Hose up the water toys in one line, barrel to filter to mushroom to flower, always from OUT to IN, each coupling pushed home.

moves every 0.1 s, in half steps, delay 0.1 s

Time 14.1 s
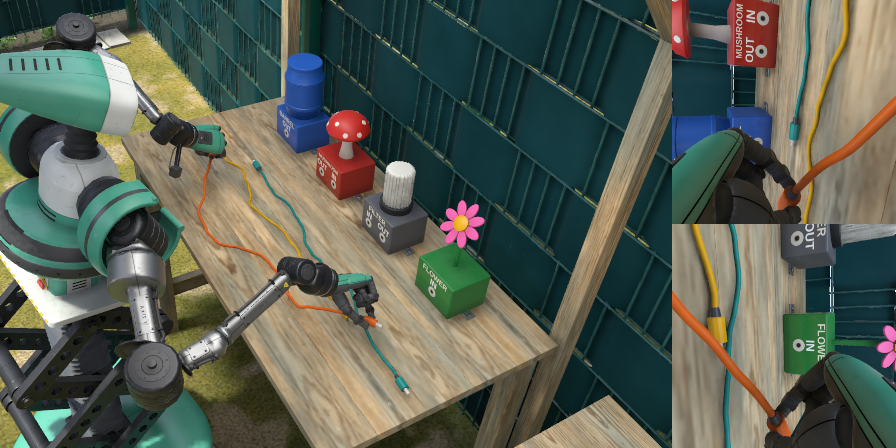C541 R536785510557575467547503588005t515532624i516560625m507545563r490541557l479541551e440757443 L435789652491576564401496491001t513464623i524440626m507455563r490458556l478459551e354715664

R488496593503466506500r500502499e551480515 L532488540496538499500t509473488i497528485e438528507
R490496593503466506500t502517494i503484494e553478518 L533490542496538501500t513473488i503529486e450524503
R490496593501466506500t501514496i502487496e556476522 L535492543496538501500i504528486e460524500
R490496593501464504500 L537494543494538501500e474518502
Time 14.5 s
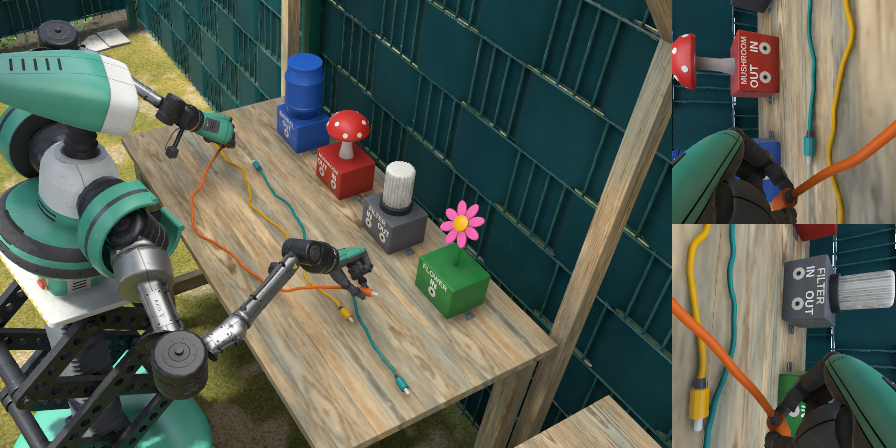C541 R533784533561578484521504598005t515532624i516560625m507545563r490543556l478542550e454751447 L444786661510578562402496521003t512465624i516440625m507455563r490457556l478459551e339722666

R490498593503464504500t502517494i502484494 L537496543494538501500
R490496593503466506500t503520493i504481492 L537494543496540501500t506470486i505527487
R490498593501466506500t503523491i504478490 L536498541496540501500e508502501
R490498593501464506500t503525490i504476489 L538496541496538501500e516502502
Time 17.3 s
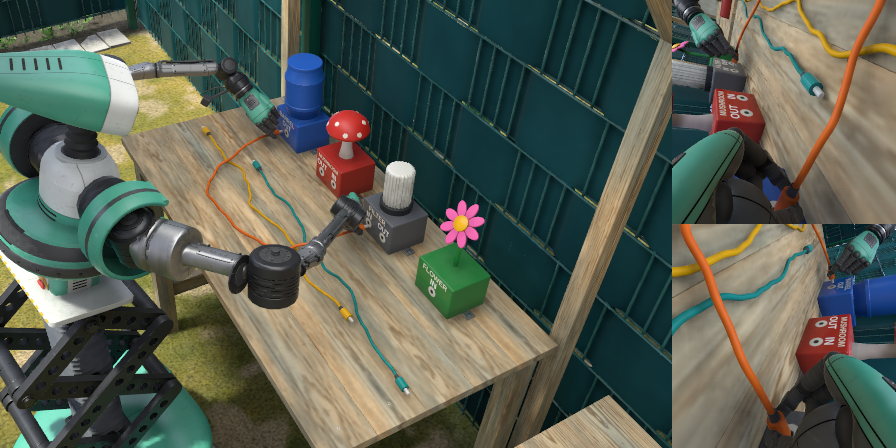C541 R532795591550581531447500585005t516533624i515560626m507545563r490543555l478542550e488734484 L472798692549584524456500590004t516466624i515439625m507455562r490457556l478459551e368742665

hold
hold
R497498509500498500500 L505498495t499486495
R496496515 L509498491
R498498514 L511500490
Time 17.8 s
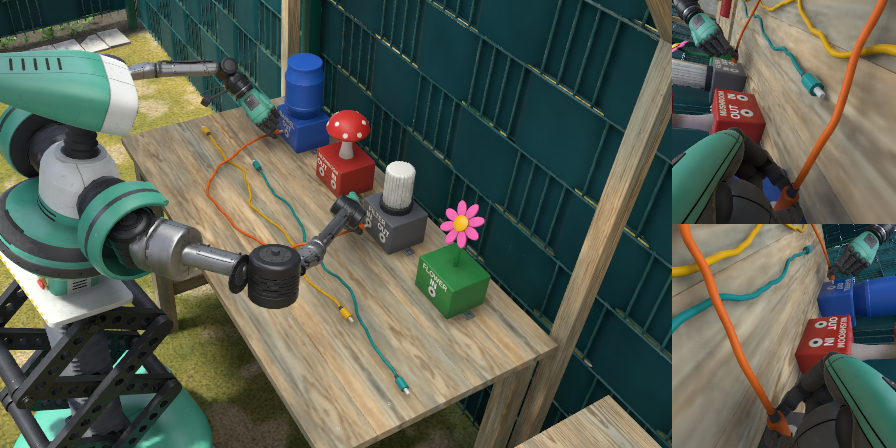C541 R532795593550581531447500585005t516533624i515560626m507545563r490543555l478542550e488734485 L473798691549584524456500590004t515465624i515438625m507455562r490457556l478459551e369742665

R500500510502500500500 L509502495
R501502508 L510502497
R503502506t500513496r500500501 L508502499t502487496i503515495
R505502505 L508504501
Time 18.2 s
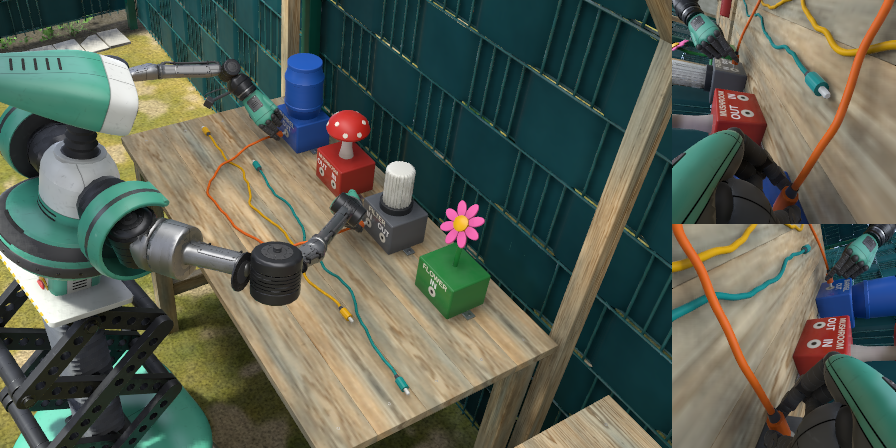C541 R532795595550581532447499585005t516533624i515560626m507545563r490543555l478542550e489735487 L475798690549584524456500590003t514465624i515438625m507455562r490457556l478459551e371742665

R505502505 L508504501
R505502505 L508502501
R505502505 L509500503t501484495i502517494
R509500503 L507498507t500481493i502520492m500500501
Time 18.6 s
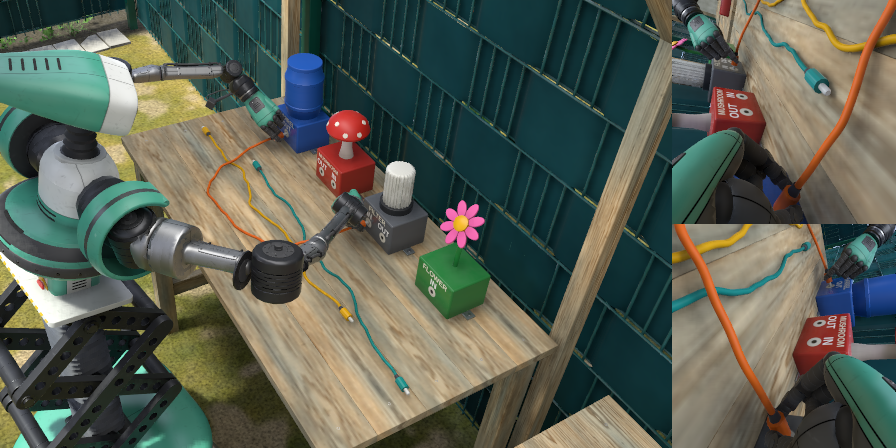C541 R533796596550581532447500585005t516533624i515560626m507545563r490543556l478542550e489735488 L476799690548584524456500590003t516465624i517439625m507455562r490457556l478459551e372743664

R510500500 L507496509t500478491i503523490
L507496507500498498500t500475490i504526489
Rt500516495i503483494 L507496507t501472488i505528488
Rt500519493i503480492 Lt501471487i505529486
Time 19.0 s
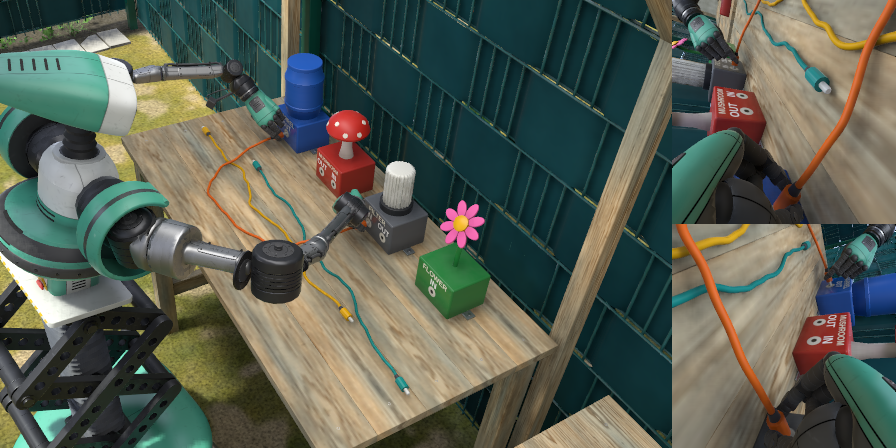C541 R533795596550581532446499584005t516533624i515560626m507545563r490543556l478542550e489735488 L476799691549584524456500590003t516465624i516439625m507455563r490457556l478459551e373743664

Rt500522492i504477490
Rt501526489i505473487
Rt502529488i506471486 L498494500
L489490494
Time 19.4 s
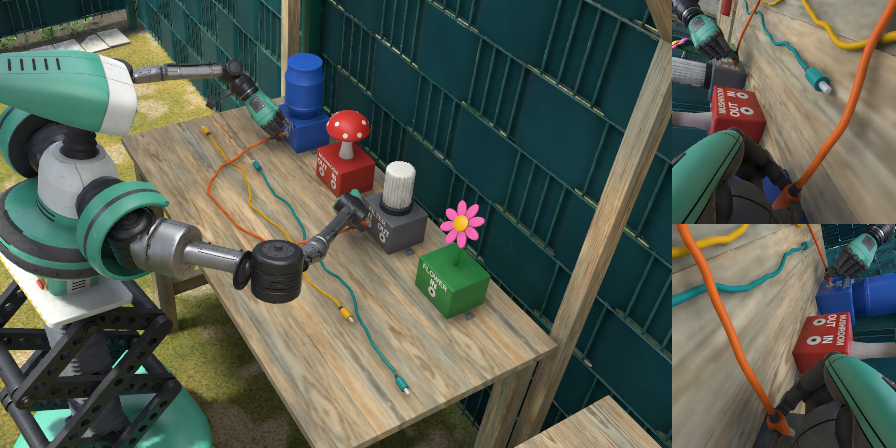C541 R534795596550581532447499584004t516533624i517560625m507545563r490543556l478542550e489735488 L476799691549584524456500590003t516465624i516439625m507455563r490457556l478459551e373743664

L482476489502496498500
L479464483502494500500t502475489i505526488e453470513
L481452483500494500500t501483493i503518493m500499499e461464510
L486450486500494500500t501488496i502513496
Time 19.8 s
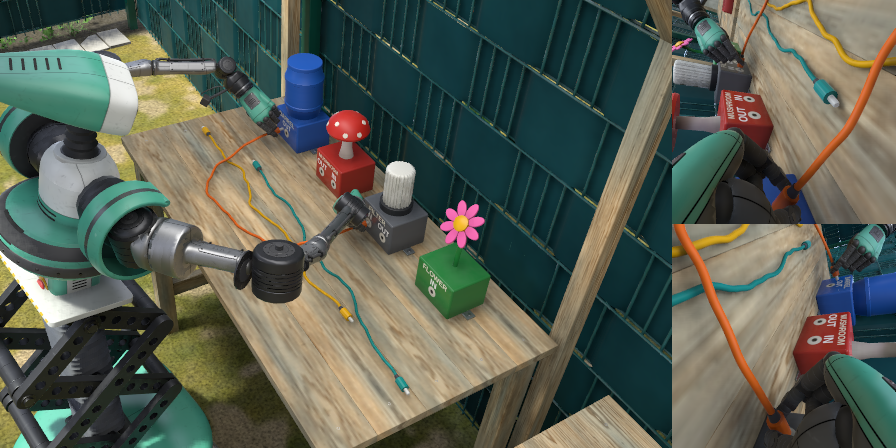C541 R534795596550581532446499584004t516533624i516560625m507545563r490543556l478542550e489735488 L472792688549583527452500588003t514465624i516439625m507455563r490457556l478459551e364738667

L490458489500494500500
L493470493500496500500
L497484496
hold
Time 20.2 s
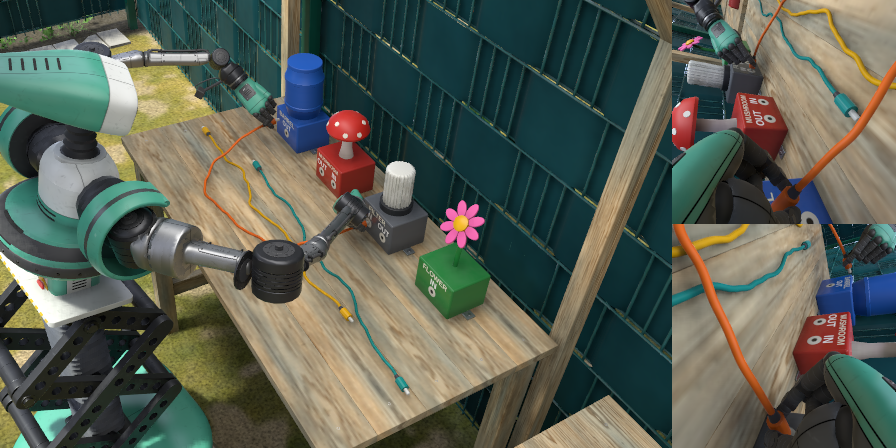C541 R534796596550581532446499584004t516533624i516560625m507545563r490543556l478542550e489735488 L470785686548583528450500586004t514466624i515439625m507454562r490457556l478459551e360734667

hold
L500500500
L500502502498498500500
L498518510498498502500
L497538519497498505500
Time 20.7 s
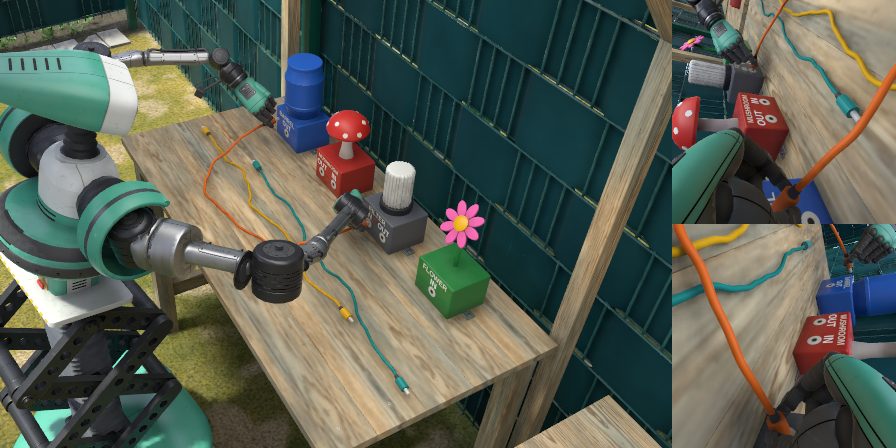C541 R534796596550581532446499584004t516533624i516560625m507545563r490543556l478542550e489735488 L470785687548583528449500586004t514466624i515439625m507454562r490457556l478459551e360735667

L500552524497498507500
L504552524497498507500
L511542517499498504500e529514494
L515528508
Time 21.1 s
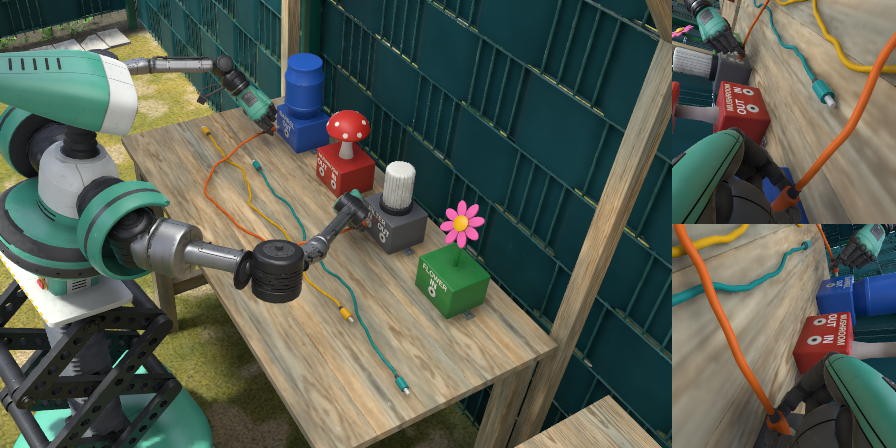C541 R534796596550581532446499584004t516533624i516560625m507545563r490543556l478542550e489735488 L470796691544586526448500585004t514466624i515439625m507454562r490457556l478459551e364739667

L512512502
hold
Rt501529487
L500500500
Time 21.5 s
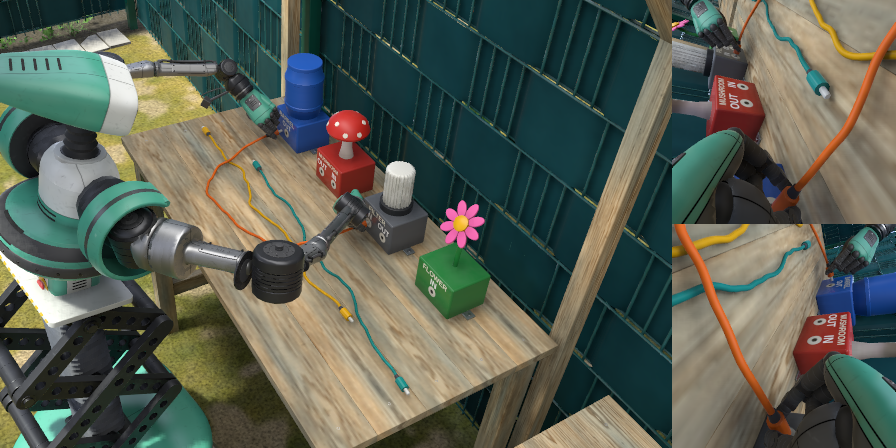C541 R534796596550581532446499584004t516533624i516560625m507545563r490543556l478542550e489735488 L472798692543586527448500585004t514466624i515439625m507454562r490457556l478459551e367740666

hold
L507502495
L513502492t502486496m500501501
L515502494
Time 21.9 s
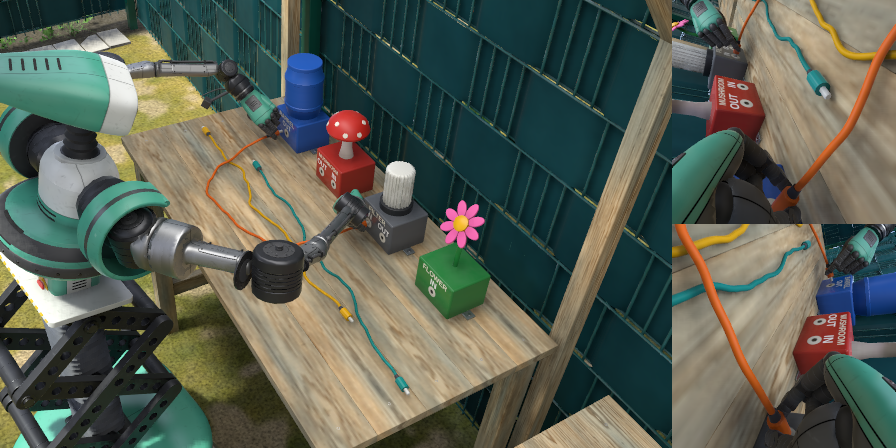C541 R534796596550581532446499584004t516534624i516560625m507545563r490543556l478542550e489735488 L473799691543586527448500585004t514466624i515439625m507454562r490457556l478459551e368740666

L512504498
L512504498
L510504500
L509502503
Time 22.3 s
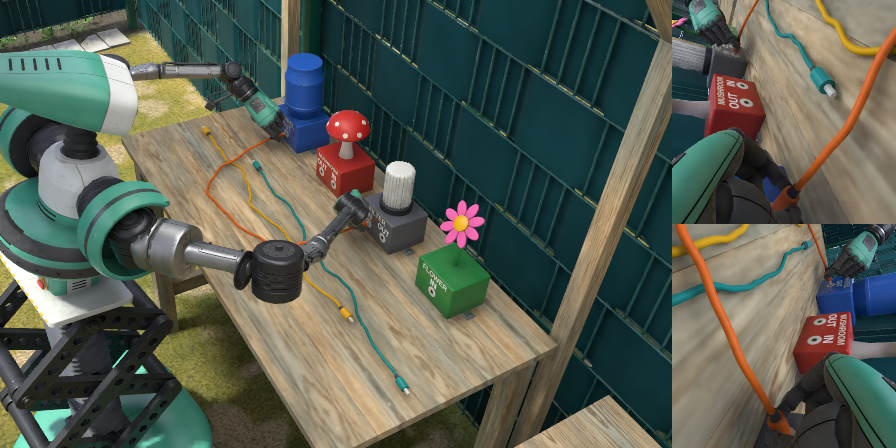C541 R534796596550581532446499584004t516534624i516560625m507545563r490543556l478542550e489735488 L475799691543586527448500585004t514466624i515439625m507455563r490457556l478459551e371741665

L507500505
L503496504
L498496502t502485495i503515495
L500496500t502482493i503518493
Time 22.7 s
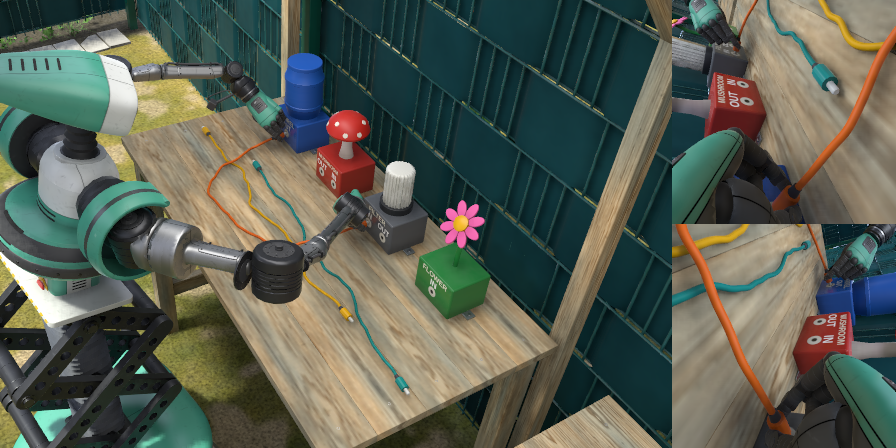C541 R534796596550581532446499584004t516534624i516560625m507545563r490543556l478542550e489735488 L476799691543586527448500585003t514465624i516439625m507455563r490457556l478459551e372741664

L504500497t502484494i502517494
L503504495t502487496i502514495
L502506500t502486495i503515495
L501506504t501487496i502514496
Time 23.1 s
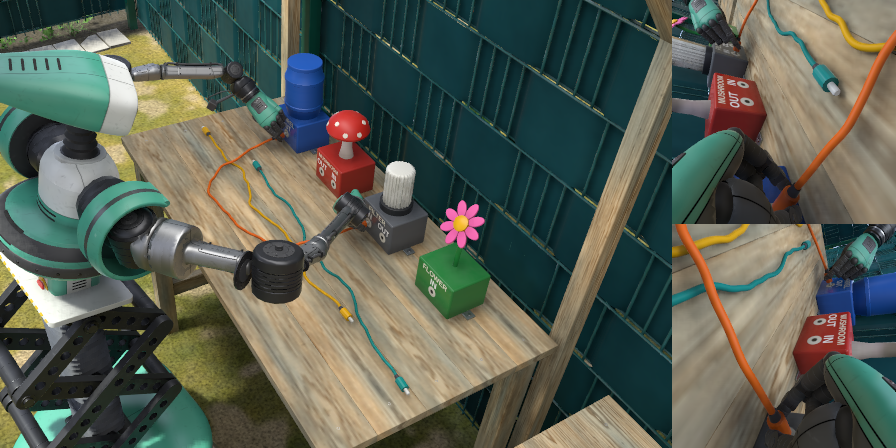C541 R534796596550581532446499584004t516534624i516560625m507545563r490543556l478542550e489735488 L476799690543586527447500585004t515466624i516439625m507455563r490457556l478459551e372742664

L499502506
L499498506i502514495
L501494506t502484495i503517494
L505494505502500498500t502481493i503520492
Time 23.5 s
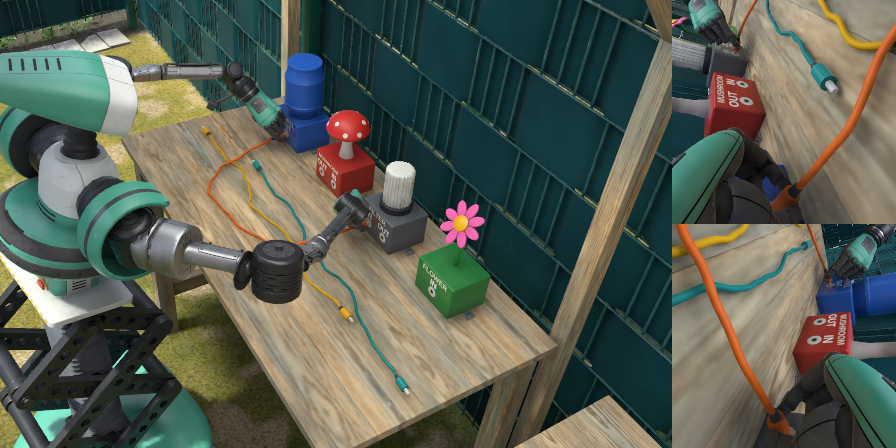C541 R534796596550581532446499584004t516534624i516560625m507545563r490543556l478542550e489735488 L476800691543586527448500585003t515465624i516439626m507455563r490457556l478459551e372742664

L507496505503500495500t503478491i504523490
L505498505503498495500t503475490i505526489
Lt502473488i503528487
Lt502472487i499528486
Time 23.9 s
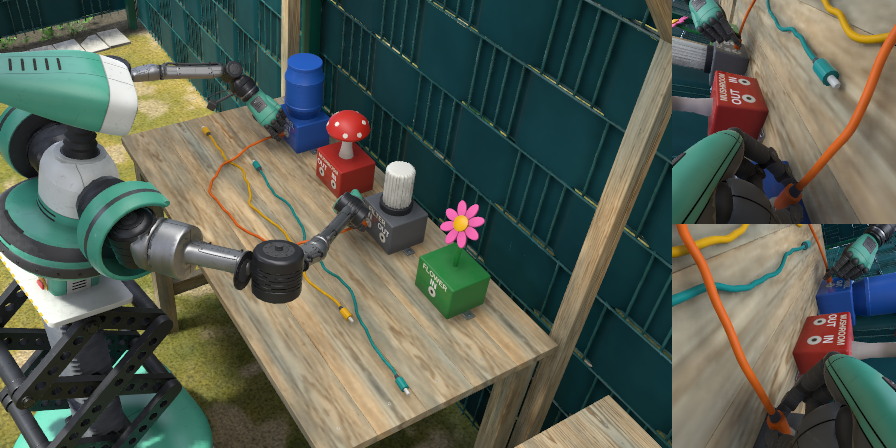C541 R534796596550581532446499584004t516534624i516560625m507545563r490543556l478542550e489735488 L476799692545585528447500585002t516465624i519440625m507455563r490457556l478459551e372742664

hold
hold
R509502505486500490500t501531485i506468484e505476521 L509498505511500506500t504469485i506531484
R511504508471500482500t502534483i507466482 L515498506522500513500t504467483i506533482
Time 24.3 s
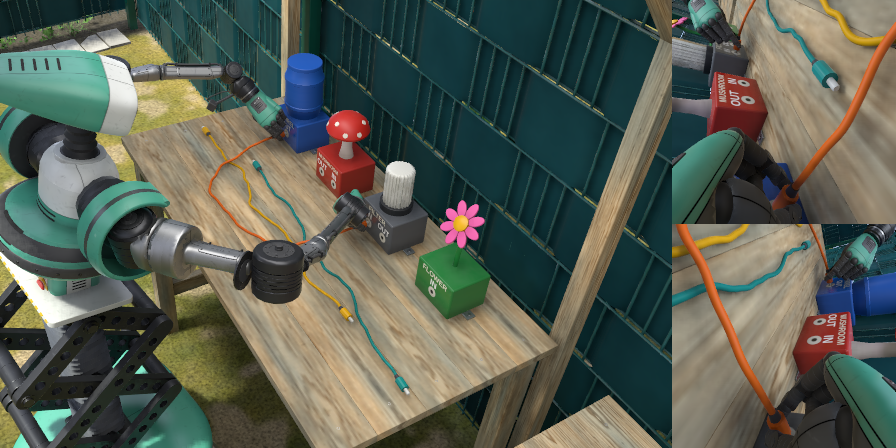C541 R534796596551581530446503584004t516534624i516560625m507545563r490543556l478542550e490734490 L476799691544585530448497585002t515464624i516440625m507455563r490457556l478459551e372741664

R514500510464500479500i507466481 L515496508528500514500i506534482
R516500510471500482500 L511498506528498514500i507534482e517464493
R517500506493500495500e504504512 L511498506529498516500e521462489
R522500501518502509500 L511498506524498513500e523470491
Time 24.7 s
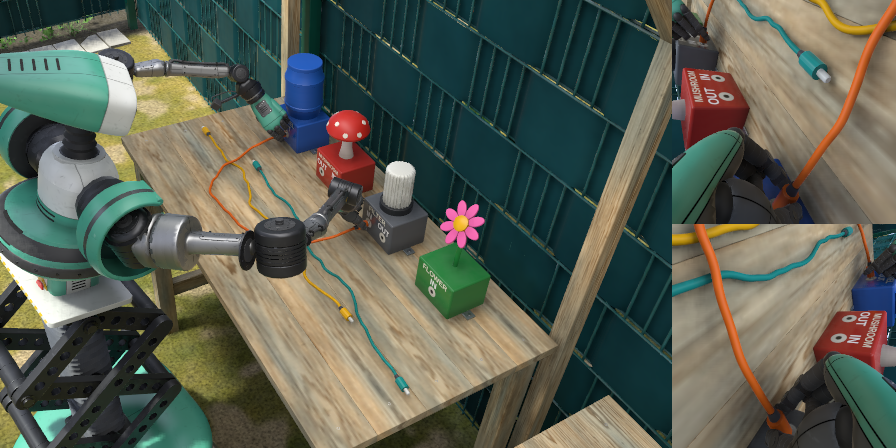C541 R535796596559579516447523582003t516534624i516560625m507545563r490543556l478542550e491728496 L477799692534582546450475583001t516464623i516440625m507455563r490457556l478459551e376735663

R528504498531502518500 L514498512504500501500
R528502498535502519500 L513496520482500487500
R526502500537502519500t504532484 L512498525468498478500
R526504500537502521500 L512500527466498477500
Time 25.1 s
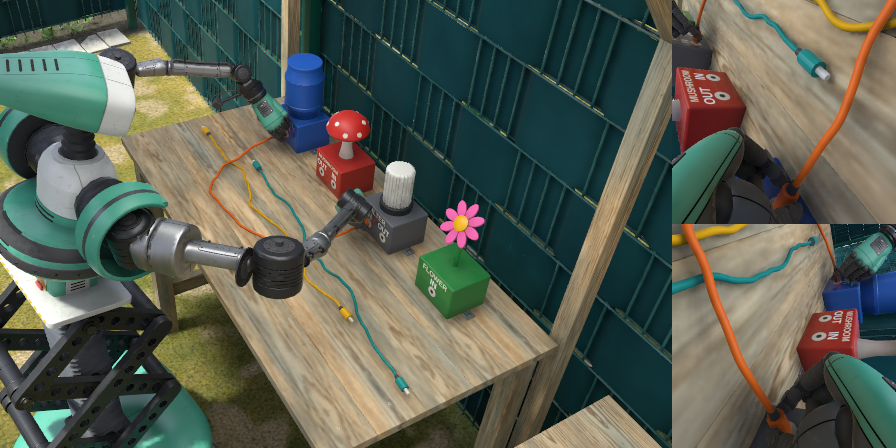C541 R536796596548581534446496584003t516535623i517561625m507545563r490543556l478542550e490737490 L478799692538584539449484585001t517463623i517439625m507455563r490457556l478458551e376738662

R528504500537502521500 L514498524466498477500
R528506500533502517500 L514498524464496477500
R527504504509504503500 L512502527464496479500e530550481
R525502506486504490500 L510504525469496480500e537546476
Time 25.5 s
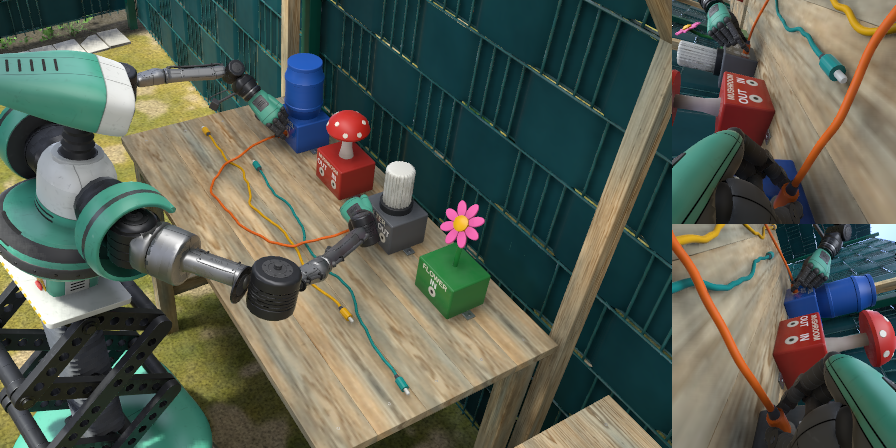C541 R536796596538578550447474581002t517536623i517561626m507545563r490543556l478542550e489744487 L479799693550584521449509586001t518463623i517439625m507455563r490457556l479458550e377745662

R525502506484504488500e504488512 L511504523489496496500e526520484
L513504520512494510500
L515504518514494512500
hold
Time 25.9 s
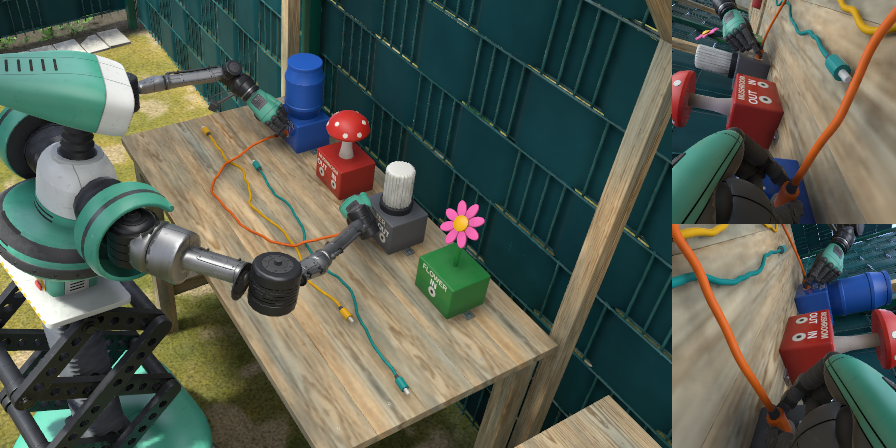C541 R536796596543579543446484583002t517536623i517561626m507545563r490543556l478542550e489743488 L479799693552583519450512586001t518462623i517438626m507455563r490457556l479459549e378750661

L513504518501496504500
hold
L513502518503496506500
L510502511512496512500
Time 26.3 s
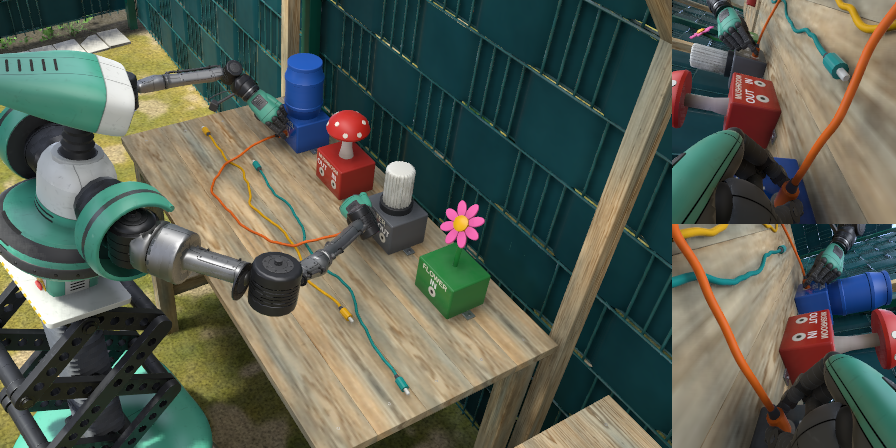C541 R537796596542579543446484583002t517536623i517561626m507545563r490543556l478542550e489743488 L479799693552583520450511586000t519462623i517437626m507455563r490457556l479459549e377750661

L505502503523494519500
L505502503530496522500
L507502505530496522500
L511500504530496522500
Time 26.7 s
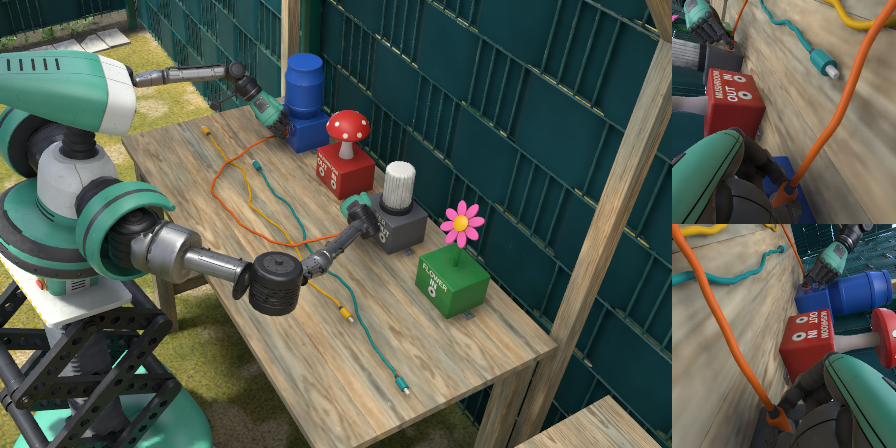C541 R537796596542580543446484583002t518536623i517562626m507545563r490543556l478542550e489743488 L478799693543583536449490585000t516462623i516438626m507455563r490457556l479459549e374745663

R522502501 L513500504530498522500
L513498504530498522500
L513498506527498518500t505469484i507536481
L514498514505498505500
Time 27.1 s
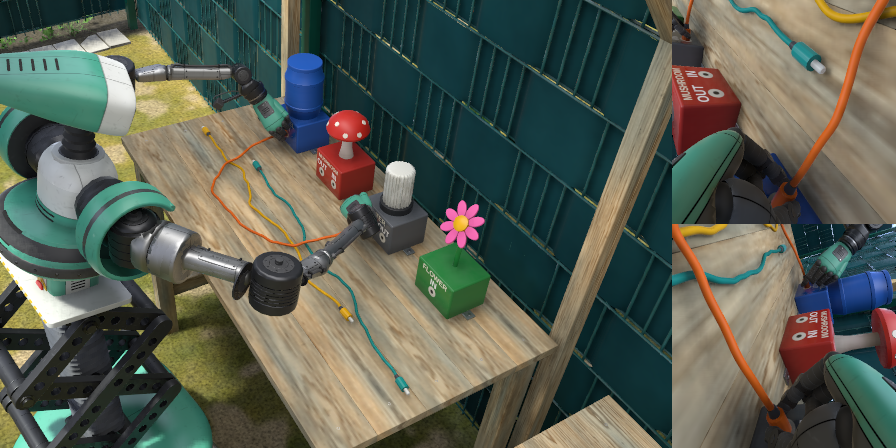C541 R537796596542580543446484583002t518536623i517562626m507545563r490543556l478542550e489743488 L478799693533579552451467581000t516461623i516438626m507455563r490457556l479459549e376740663

L515500520481498493500
L514500526467496485500
L512500528465494481500e515524492
L512502528463494479500
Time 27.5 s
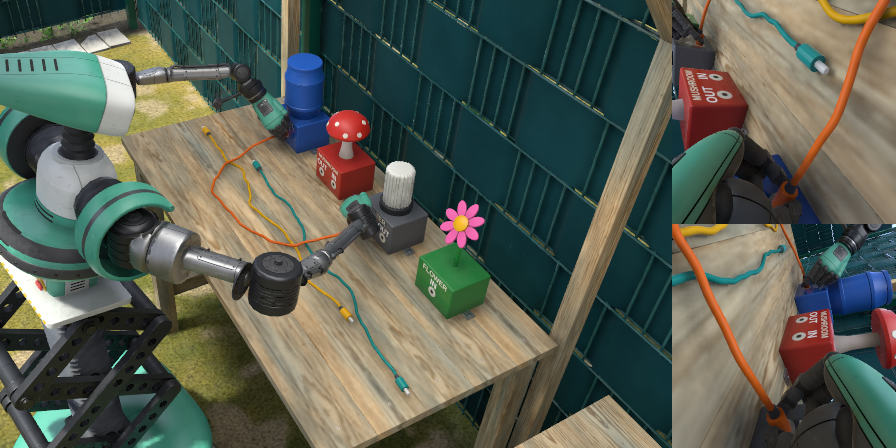C541 R537796596543579543446484583002t517536623i517562626m507545563r490543556l478542550e489743488 L479799693540582541451482585000t517462623i516438626m507455563r490457556l479459550e376743662

L515502530461494482500
L515502530461494482500
L515502530465492485500
L516500528486492498500
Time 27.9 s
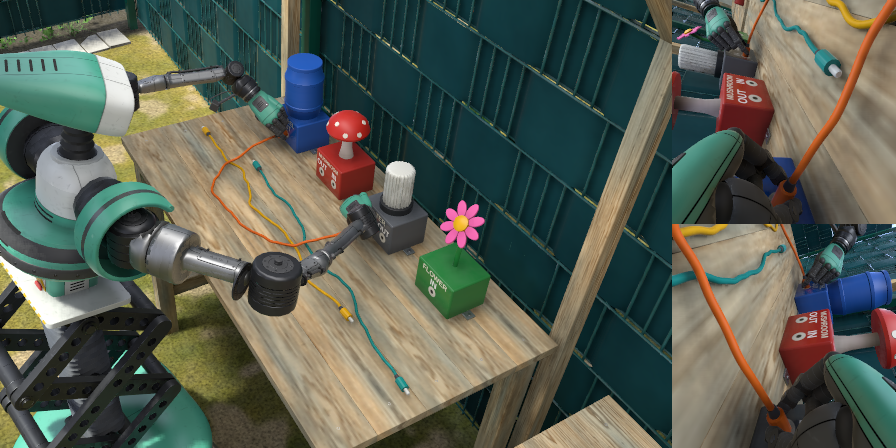C541 R537796596543579543446484583002t517536623i517562626m507545563r490543556l478542550e489743488 L479800693554582519452512587000t519460623i517439625m507455563r491457556l480458549e379751660

L516498526506490513500
L516496524508490515500
L516496524502492512500
Lt500474485
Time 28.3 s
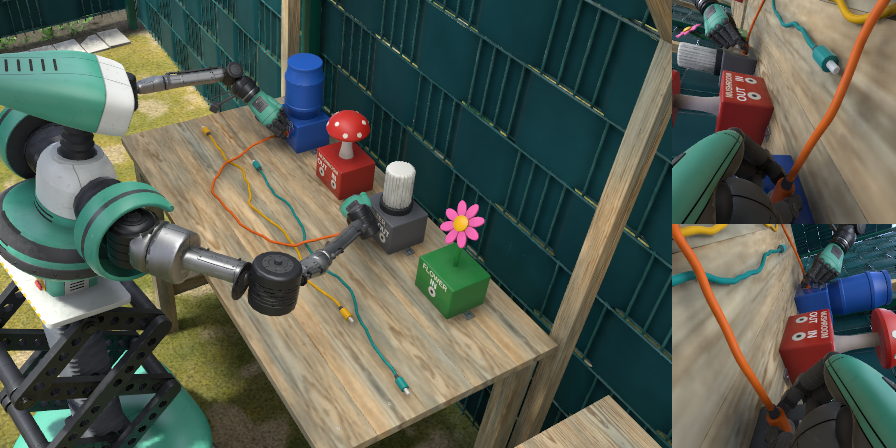C541 R537796596543579543446484583002t517536623i517562626m507545563r490543556l478542550e489743488 L479800694552582525450506586000t520457622i517438625m507455563r491457555l480459548e377750661

L517496522
R520502501t501524490i504471487 L515496520t500480490i504528487l499500501
R510502500t500509497i501490497 L510498513t500493497i501510497l500500501
R502500502t500499500i500501500 L503498504t500501500i500499500l500500501
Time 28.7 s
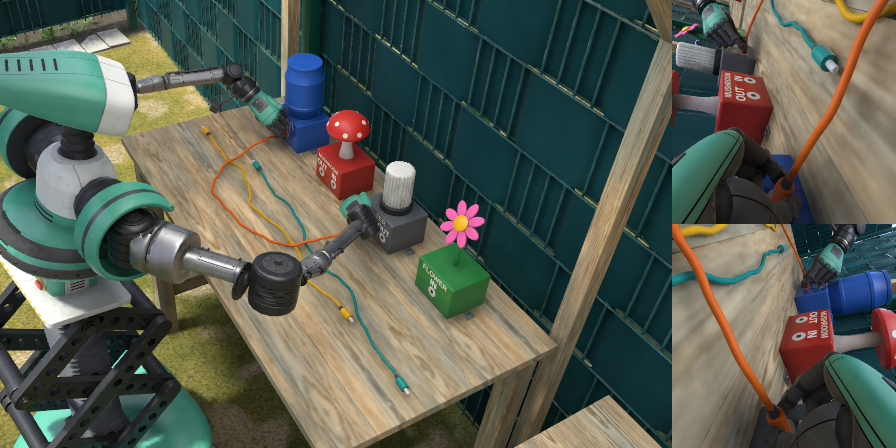C541 R537796596543579543446484583003t517536623i517562626m507545563r490543556l478542550e489743488 L479800694552582525450505586000t520458622i517438625m507455563r491457555l480459548e376750661

R500500500t500499500 L502500502t500501500l500500501
R498498500t500498500i499501500 L502498502t500501500i500498500l499500500
R498494498495500497500t500498500i500501500 L500490502t500501500i500498500l500500501
R496486499491500495500t500494500i500505500m500499502r500499501l500499501 L498478500499498508500t499508501i499495500m500501502r500501502l500501503
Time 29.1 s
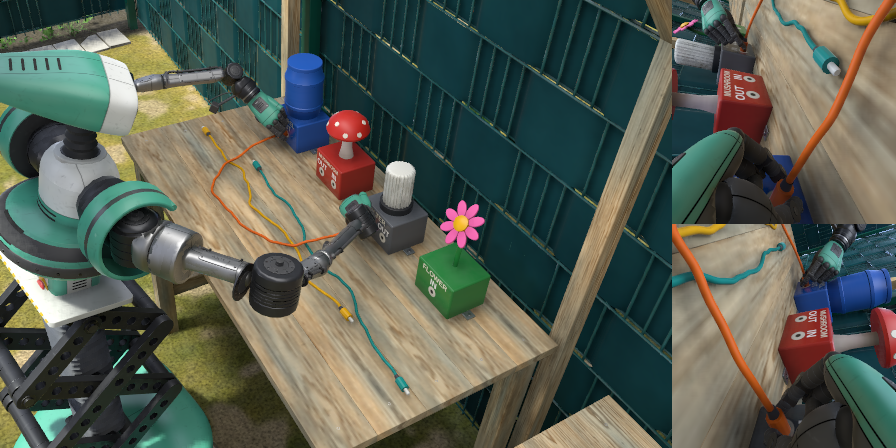C541 R536795596544579543447484584007t517533623i516565626m507545563r490543556l478542550e489742487 L479800694550583526448505585000t519460622i517436626m507455563r491457555l480459548e374750663

R491472497487500494500t499489501i500510499m500499505r500500503l501497503 L493464497501498508500t497518501i499490499m500501506r500502504l499502507e491468507
R485462494485500492500t498490501i499507499m500498507r500499504l500499504 L489456492503500508500t496521501i499490499m500502507r501503505l498502510
R482458491487500492500m500499507r500499503l500499503 L482462489503500506500t497512501i499494500m500501507r500502506l499501505
R482462491489500492500i499500500m500500506r500497504l500499506 L484468490t498504501i499501500m499500505r500500504l499499504
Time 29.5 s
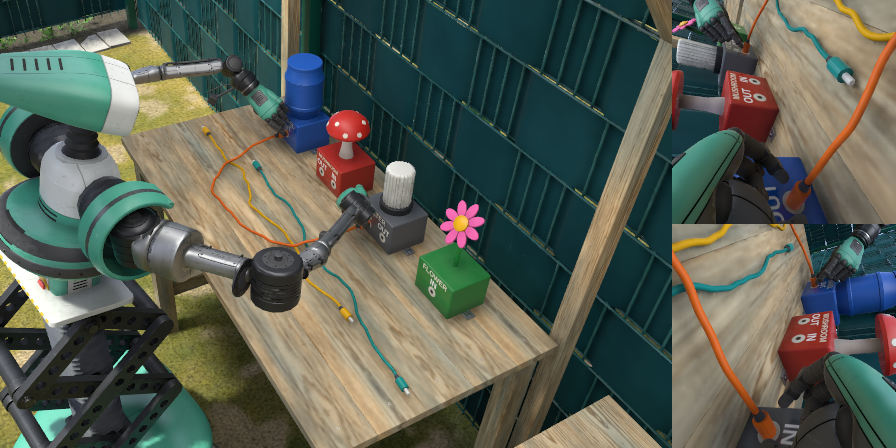C541 R534790595548580535447495584020t516523624i516573625m507543569r490542559l478540554e489738486 L477793693546584528448501585022t517478624i516425625m507457569r491459560l478461556e371745664

R489478494r500498504 L489480496m499499504r500500504l500500502
Li500503500r499500502l501500502
Rm499500501r500500502 Lt500499500r499500503l501500502
Rr500500502
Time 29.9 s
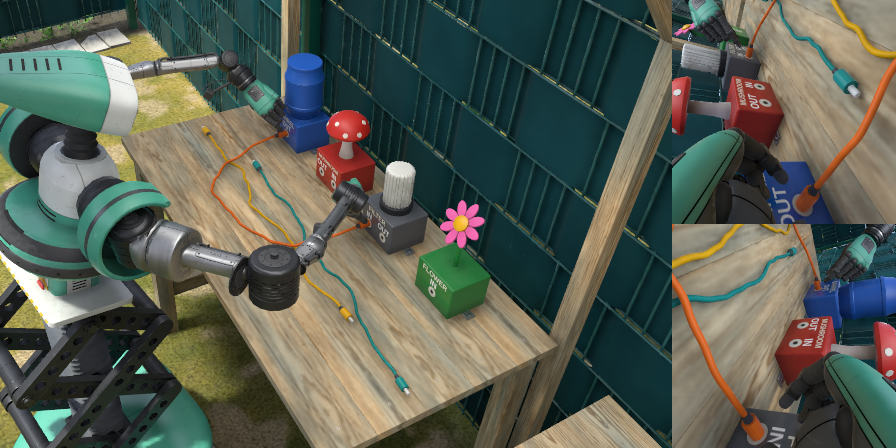C541 R532786594550580532447500585021t516522624i515573625m507544573r490540564l478539559e488736484 L475790692546584528447500585023t515479624i515427625m506457574r490460565l479461558e368743665

R498498498498502500500l501500501 L498498498500498500500r500500501l500500501
R492496487498510498500m500500501r500500502 L488496498502490500500
R486494474500520498500e488486472 L477492497504482499500
R482490460500528498500 L465488495504474499500
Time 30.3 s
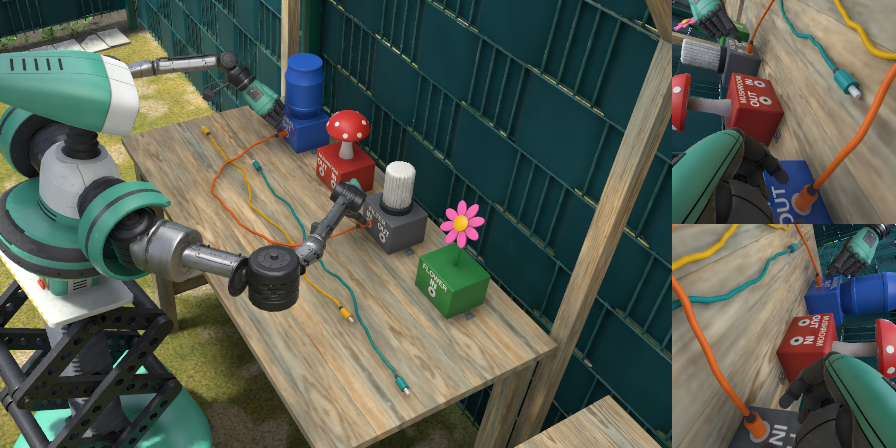C541 R532786592552580529451501587021t516522624i515573625m506543574r490540566l479539560e488735483 L474790692544584531444499583022t515479624i515427625m506457574r490460566l479461560e366742666

R479488453499534496500 L458486492506466499500
R480490450499536496500 L454488493506464499500e430466506
R482492448499538496500 L455490495506464497500e436462502
R486494447499540496500 L457492498504462497500e449468499
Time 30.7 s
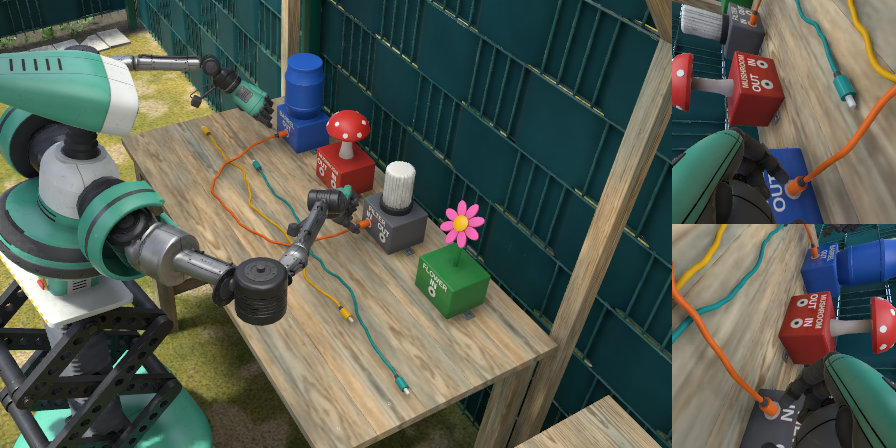C541 R528784581560579513476502597021t515522624i515573625m506543574r490540566l479539560e482734472 L463787691535582546424497565022t515479624i515427625m506457574r490460566l479461560e349735668

R488498447499540496500 L458496500504462499500
R494498448499540496500 L458496502504462499500
R496500446499540496500 L458498506504462497500
R498502446497540496500 L461500508506462497500
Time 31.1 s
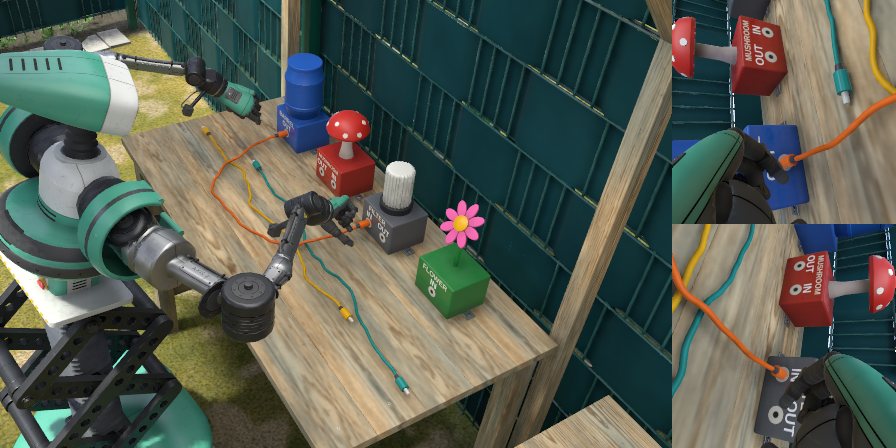C541 R526784569563577496504502600021t515522624i515573625m506543574r490540566l479539560e477737465 L454786692522580556409496542022t515479624i515427625m506457574r490460566l479461560e340732668

R500502445497538496500 L461502510506462499500
R502504445497538496500 L459504512506462499500
R502504443499538496500 L458506514506462499500
R500506443499538496500 L457508512506462497500
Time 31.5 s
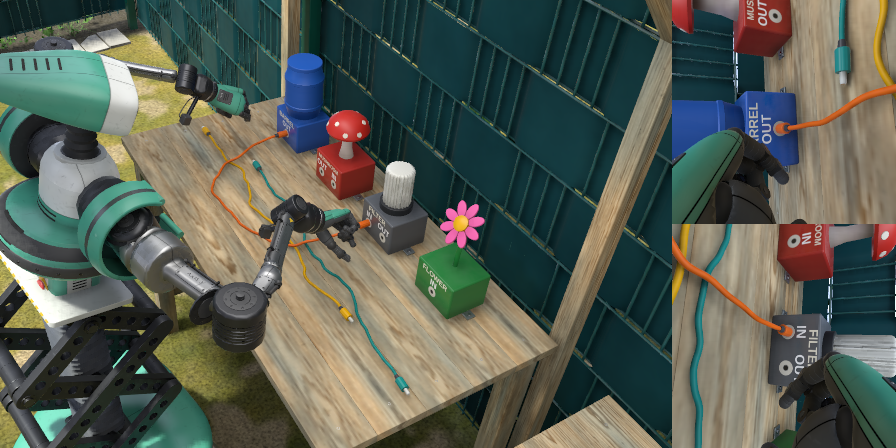C541 R526784556562576478532502595021t515522624i515573625m506543574r490540566l479539560e474739461 L445787695507577563401496516022t515479624i515427625m506457574r490460566l479461560e335733667

R502508443497540496500 L457508512506462497500e488502498
R502510445497540496500 L459510512506462499500
R500512445497538496500 L462512514506462499500
R500514445497538496500 L461516510504462499500
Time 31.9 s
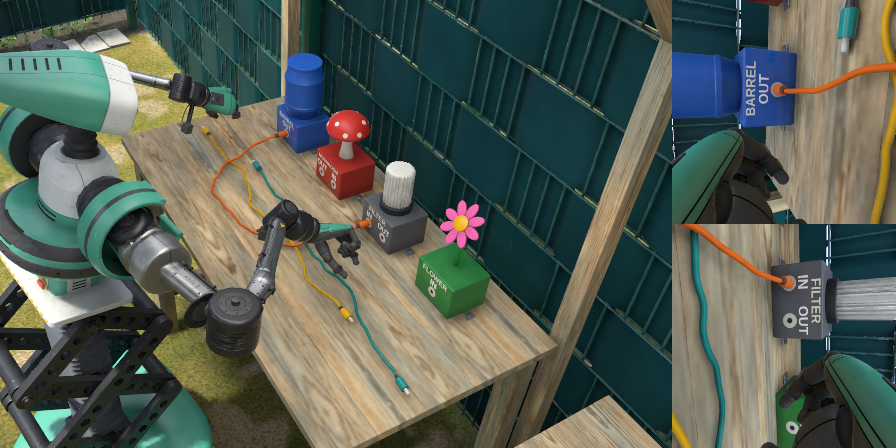C541 R526787544555574461557502582021t515522624i515573625m506543574r490540566l479539560e472740459 L436790697490575566401497489022t515479624i515427625m506457574r490460566l479461560e333734667

R498516448497538496500 L461516510504462499500
R497516452499538496500 L465516509506464499500
R497516456499534496500 L469516509506468499500
R499514464497528496500 L475514506504474499500
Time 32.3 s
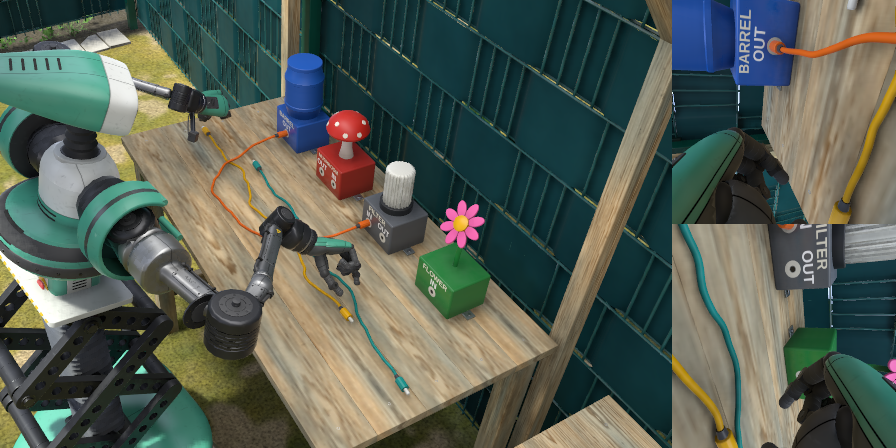C541 R526790534545573448575500566021t515522624i515573625m506543574r490540566l479539560e472740459 L429792699476573564406499466022t515479624i515427625m506457574r490460566l479461560e334735667

R498512472498522498500 L482510503504480499500
R500506484 L490506501502488500500
hold
hold
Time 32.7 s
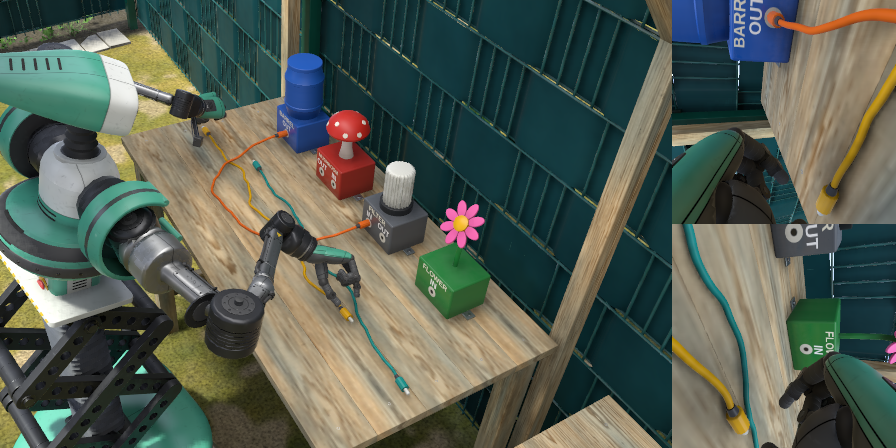C541 R525792529539572443583500557021t515522624i515573625m506543574r490540566l479539560e472740460 L425794700469572562411500455022t515479624i515427625m506457574r490460566l479461560e336737667

hold
R498516502500502500500t500504500i500496500 L498514500500496500500t500496500i500505500
R496532503t500509498i501491498m500500499r500501499l500501499 L498530500500492500500t500491499i501509499m500500499r500500499l500500499e512502502
R496544501t500501500i500498500m500501500r500501500 L498540500t500499500i500502500m500500501r499500500l501500500e514504502
R498544500t500505499i500495499 L498540500500496500500t500494499i500506499m500500501r499500500
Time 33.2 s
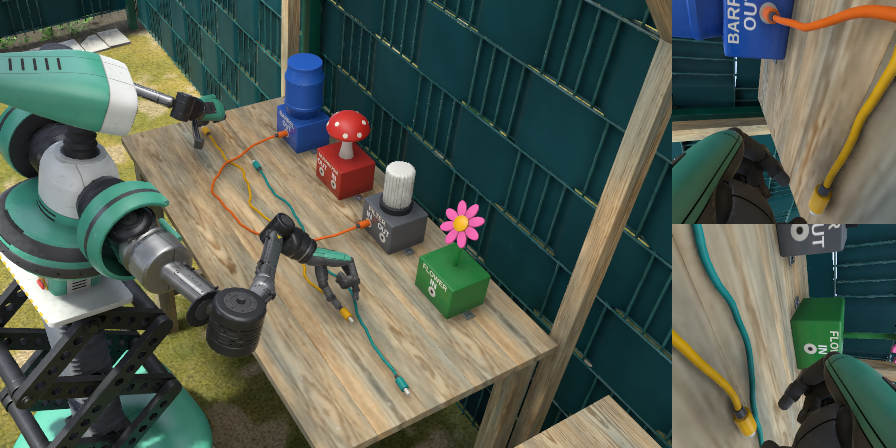C541 R525796529539572442583500556013t516527624i516567624m506543574r490540566l479539559e474740461 L425798700466572561412500452014t515474624i516433625m506457573r490460566l478461559e338737668

R496540501t501515496i502485496m500500498r500500498l500500498 L498536500t501484495i502516495m500500498r500500498l500500498
R498528500t500502500i500497500m500499500r500499500l500499500 L500526500t500497499i500504499m500499500r501500500l500500499
Rt501510497i501490497m500500498r500500498l500500499 L500514500t499505501i499494501m500500501l500500501
R500508498t500491502i498509502m500500502r500500501l500500502 Lt501509502i499491502
